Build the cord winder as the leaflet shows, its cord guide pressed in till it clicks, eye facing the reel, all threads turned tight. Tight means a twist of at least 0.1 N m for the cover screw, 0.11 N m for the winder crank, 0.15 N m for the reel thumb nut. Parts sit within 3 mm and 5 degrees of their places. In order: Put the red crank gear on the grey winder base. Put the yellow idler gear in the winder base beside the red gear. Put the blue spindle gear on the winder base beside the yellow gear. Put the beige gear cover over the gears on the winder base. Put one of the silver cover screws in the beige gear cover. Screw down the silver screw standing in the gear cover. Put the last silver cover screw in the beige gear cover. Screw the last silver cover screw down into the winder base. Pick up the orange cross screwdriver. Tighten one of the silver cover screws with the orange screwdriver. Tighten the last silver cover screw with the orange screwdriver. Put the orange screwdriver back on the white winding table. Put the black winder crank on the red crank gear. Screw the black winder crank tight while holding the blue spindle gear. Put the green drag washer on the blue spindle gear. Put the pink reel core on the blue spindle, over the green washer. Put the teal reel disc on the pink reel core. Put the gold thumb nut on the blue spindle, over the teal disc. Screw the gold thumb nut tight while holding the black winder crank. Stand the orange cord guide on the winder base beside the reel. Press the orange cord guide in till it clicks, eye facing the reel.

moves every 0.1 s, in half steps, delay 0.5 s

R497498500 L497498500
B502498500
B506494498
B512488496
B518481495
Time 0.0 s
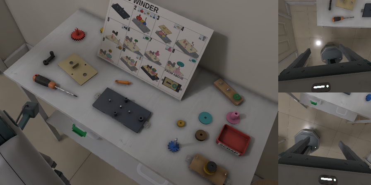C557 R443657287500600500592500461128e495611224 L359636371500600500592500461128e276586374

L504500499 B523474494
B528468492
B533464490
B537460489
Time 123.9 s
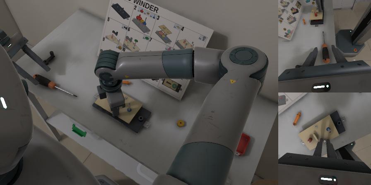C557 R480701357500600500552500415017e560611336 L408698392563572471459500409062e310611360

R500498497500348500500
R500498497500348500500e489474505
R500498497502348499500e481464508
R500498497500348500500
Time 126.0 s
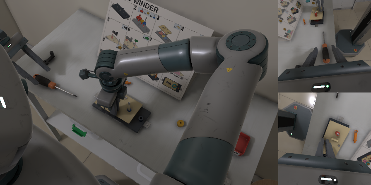C557 R481701357500600500536500593009e556601338 L408698392563572471459500409062e310610361

R499498498501654502500
R499498498501654502500
R500498500501654502500e508514497
R500498500501654502500
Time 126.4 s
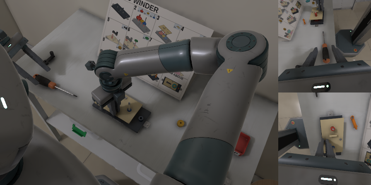C557 R481701357501600500589500545009e557602337 L408698392563572471459500409062e310611360

R502498499500654500500
R502498499500654500500
R502498499500654500500
R502498499502654499500e504518499
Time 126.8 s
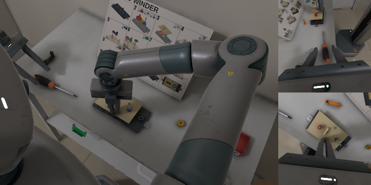C557 R481701357500600500597500474009e558605337 L408698392563572471459500409062e310611360

R502498499502654499500
R500498497502654499500
R500498497502654499500
R500498497502654499500e502518499
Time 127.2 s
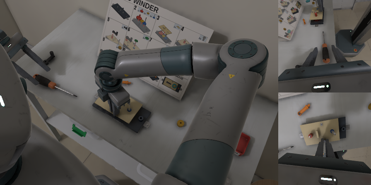C557 R480701357500600499546499411009e559608337 L408698392563572471459500409062e310610361

R500498497501654502500
R500498497501654502500
R500498497500654500500
R500498497500654500500
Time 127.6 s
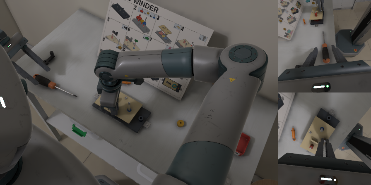C557 R480701357500600500465500406009e559611336 L408698392563572471459500409062e310610361

R500498497500654500500e500524497
R500498497500654500500
R500498497500654500500
R500498497500654500500
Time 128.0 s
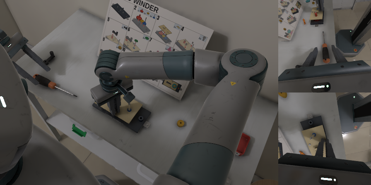C557 R481701357500600500407500463009e561614335 L408698392563572471459500409062e310610361

R500498497500654500500e498528497
R500498497500654500500
R500498497500634500500
R500498497500590500500
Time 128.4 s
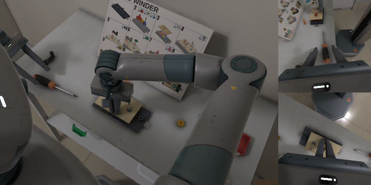C557 R481701357500600500415500553009e561619335 L408698392563572471459500409062e310610361

hold
hold
hold
hold
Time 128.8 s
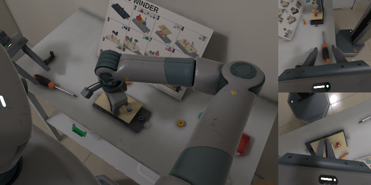C557 R481701357500600500470500595009e562623334 L408698392563572471459500409062e310610361

hold
R499498498500500500510
R499498498500500500508
hold
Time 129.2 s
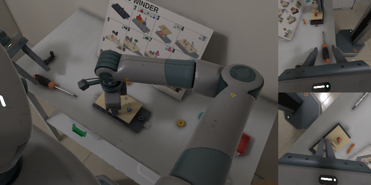C557 R481701357500600500490500599009e562625333 L408698392563572471459500409062e310610361

R500498497
R500498497500480500500
R500498497500436500500
R500498497500394500500e497472507
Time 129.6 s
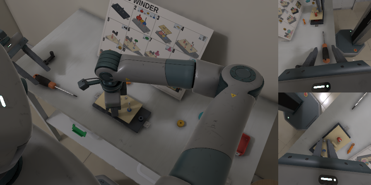C557 R480701357500600500490500600017e562625333 L408698392563572471459500409062e310610361

R500498497500366500500
R500498497500356500500
R500498497500352500500
R502498499500350500500
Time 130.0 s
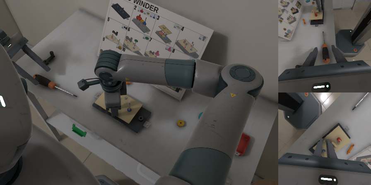C557 R480701357500600500473500596017e562624333 L408698392563572471459500409062e310610361

R500498497500348500500e495474506
R500498497500348500500
R500498497500348500500
R500500497500348500500e496470505
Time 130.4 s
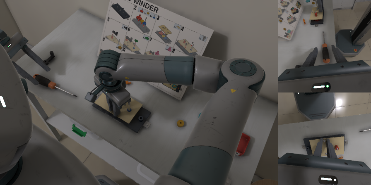C557 R480701357500600500414500551017e561619335 L408698392563572471459500409062e310610361

R502498499501348502500
R500498497501348502500
R500498497500348500500
R500498497500348500500
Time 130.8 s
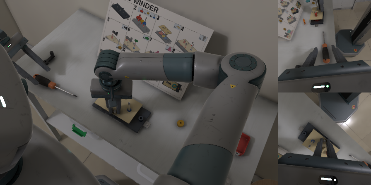C557 R480701357501600500404500471017e560615335 L408698392563572471459500409062e310610361

R500500497500348500500
R500500497500348500500e489478505
R500498497500348500500
R500498497500348500500
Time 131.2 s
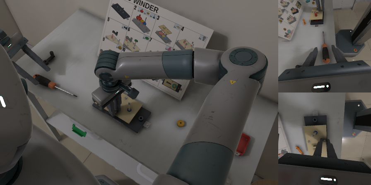C557 R480701357500600500447500415017e560611336 L408698392563572471459500409062e310610361

R500498497500350500500
R500498497500350500500
R502498499500348500500e489478505
R502498499500348500500
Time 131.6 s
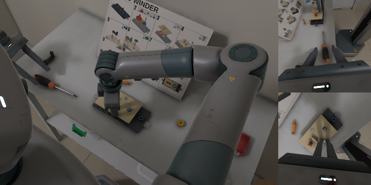C557 R481701357500600500536500407017e559608336 L408698392563572471459500409062e310611361

R499498498500348500500
R500500497500348500500
R500500497500348500500
R500498497500348500500
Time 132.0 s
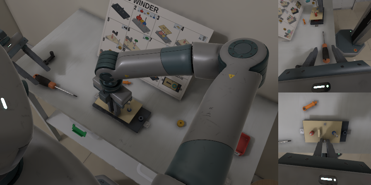C557 R481701357500600500593500462017e558605337 L408698392563572471459500409062e310611360

R500498497502348499500
R500498497502370499500e491484504
R500498497500412500500
R500498497500454500500
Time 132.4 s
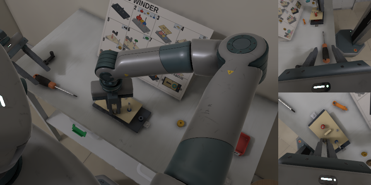C557 R480701357500600500591500542017e557603337 L408698392563572471459500409062e310610361

hold
hold
hold
hold
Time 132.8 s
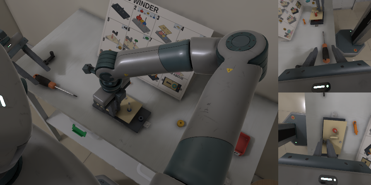C557 R480701357500600500550500587017e556601338 L408698392563572471459500409062e310610361

R500498497500500500483
hold
hold
hold
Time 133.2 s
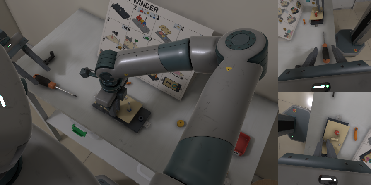C557 R480701357500600500542500591017e556600338 L408698392563572471459500409062e310610361

R500500497500522500500
R500500497500564500500
R500500497500606500500
R500500497500632500500
R500500497500644500500e500514500
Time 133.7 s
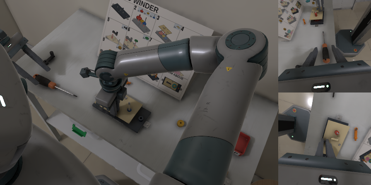C557 R480701357500600500543500590009e556600338 L408698392563572471459500409062e310610361

R500500497500650500500
R500500497500652500500
R500500497500652500500
R500500497501652502500
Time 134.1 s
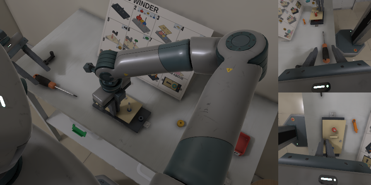C557 R481701357500600500583500556009e557602337 L408698392563572471459500409062e310610361

R500500497501652502500
R500500497501652502500e502518499
R500500497500652500500
R500500497500652500500
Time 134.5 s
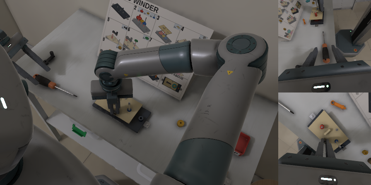C557 R481701357500600500597500478009e557604337 L408698392563572471459500409062e310611360

R499500498500652500500
R499498498500652500500
R499498498500652500500e502522499
R499498498501652502500
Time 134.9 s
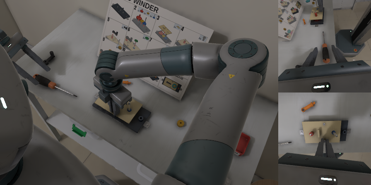C557 R481701357500600500559500419009e558607337 L408698392563572471459500409062e310610361

R499498498503652500500
R499498498503650500500
R500498497500650500500e505520497
R500498497501652502500
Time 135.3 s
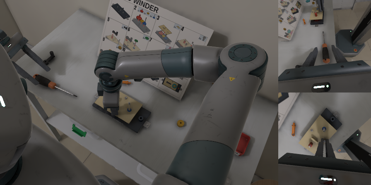C557 R481701357500600500471500404009e559610336 L408698392563572471459500409062e310610361

R500498497500652500500
R500498497500652500500
R499498498500652500500
R500498500500652500500
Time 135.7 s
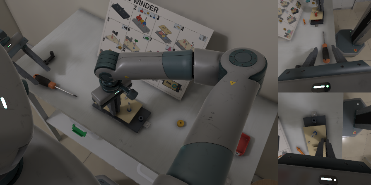C557 R481701357500600500415500447009e560614336 L408698392563572471459500409062e310611360

R500498500502652499500e502526496
R502498499502652499500
R502498499502652499500
R502498499500632500500
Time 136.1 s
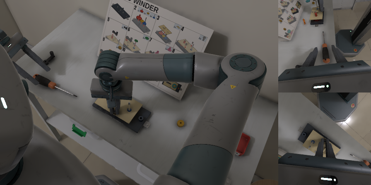C557 R481701357500600500403500526009e561618335 L408698392563572471459500409062e310611360

R500498497500588500500
hold
hold
hold
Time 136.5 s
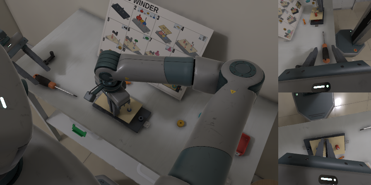C557 R480701357500600500453500588009e561622334 L408698392563572471459500409062e310610361

hold
hold
R500498497500500500510
R500498497500500500508
